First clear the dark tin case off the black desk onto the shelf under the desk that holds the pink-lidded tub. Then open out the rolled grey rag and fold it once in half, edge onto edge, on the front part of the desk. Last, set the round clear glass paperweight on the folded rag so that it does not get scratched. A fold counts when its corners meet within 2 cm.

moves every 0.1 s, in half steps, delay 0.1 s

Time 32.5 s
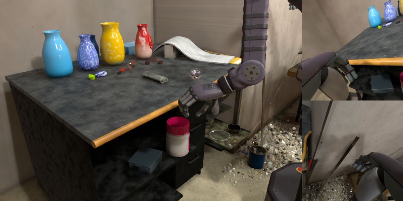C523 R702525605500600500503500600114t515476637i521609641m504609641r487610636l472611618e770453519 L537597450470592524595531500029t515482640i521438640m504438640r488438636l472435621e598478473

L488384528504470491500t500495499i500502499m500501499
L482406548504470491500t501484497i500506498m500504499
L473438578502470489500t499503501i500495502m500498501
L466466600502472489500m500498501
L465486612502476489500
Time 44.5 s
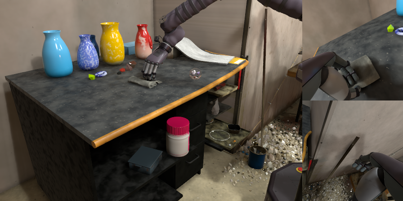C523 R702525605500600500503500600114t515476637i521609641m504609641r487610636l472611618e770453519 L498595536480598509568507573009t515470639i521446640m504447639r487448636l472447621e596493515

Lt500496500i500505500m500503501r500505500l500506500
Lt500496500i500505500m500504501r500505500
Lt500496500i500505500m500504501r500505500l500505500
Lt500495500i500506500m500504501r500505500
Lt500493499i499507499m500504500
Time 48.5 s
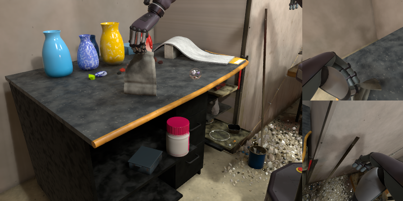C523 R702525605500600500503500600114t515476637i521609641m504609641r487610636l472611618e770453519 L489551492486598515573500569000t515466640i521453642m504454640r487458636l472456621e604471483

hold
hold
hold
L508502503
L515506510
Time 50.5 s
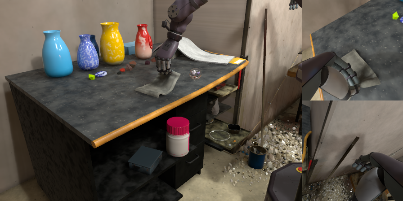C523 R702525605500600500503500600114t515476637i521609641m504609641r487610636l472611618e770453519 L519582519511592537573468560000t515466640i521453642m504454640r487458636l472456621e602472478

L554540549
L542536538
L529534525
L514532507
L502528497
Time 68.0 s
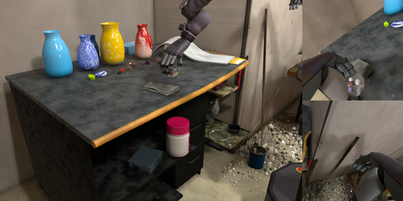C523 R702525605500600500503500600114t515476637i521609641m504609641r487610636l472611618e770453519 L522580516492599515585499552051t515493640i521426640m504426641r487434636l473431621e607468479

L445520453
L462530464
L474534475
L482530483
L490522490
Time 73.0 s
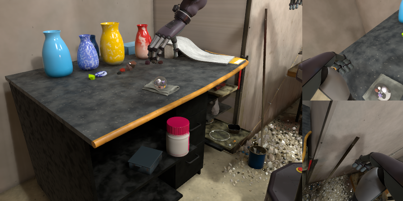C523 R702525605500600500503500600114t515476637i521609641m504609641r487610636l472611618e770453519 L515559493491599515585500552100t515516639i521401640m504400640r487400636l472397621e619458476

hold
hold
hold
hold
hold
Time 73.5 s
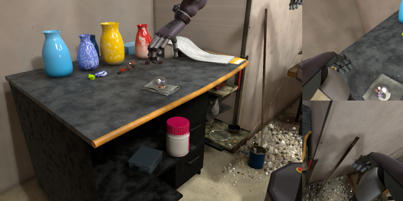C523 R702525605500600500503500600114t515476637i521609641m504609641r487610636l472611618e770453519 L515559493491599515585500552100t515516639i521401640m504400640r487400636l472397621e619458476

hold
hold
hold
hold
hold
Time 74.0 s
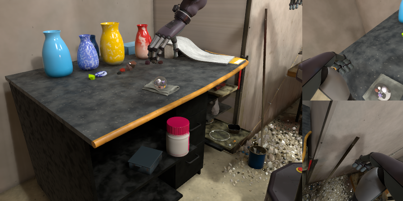C523 R702525605500600500503500600114t515476637i521609641m504609641r487610636l472611618e770453519 L515559493491599515585500552100t515516639i521401640m504400640r487400636l472397621e619458476

hold
hold
hold
hold
hold
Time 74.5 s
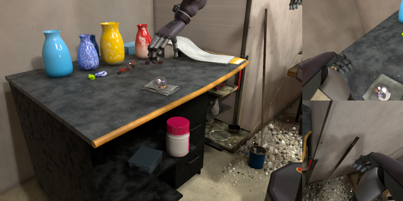C523 R702525605500600500503500600114t515476637i521609641m504609641r487610636l472611618e770453519 L515559493491599515585500552100t515516639i521401640m504400640r487400636l472397621e619458476

done
